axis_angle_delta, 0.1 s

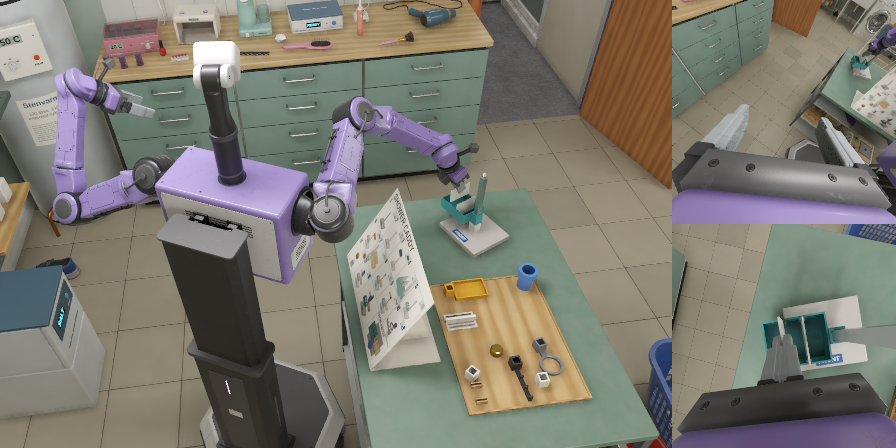R 596 -468 136, 32 -28 -90, -60 -80 3, 2. L 316 452 419, 61 -50 -62, -57 -82 10, 94. Base. Camera -881 -658 1419, 65 28 -70, 36 -93 -3

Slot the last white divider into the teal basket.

right position: 0.0 -0.1 -0.1; gripper: 0.0
left position: 0.0 0.0 0.0
base: 0.0 0.0 0.0
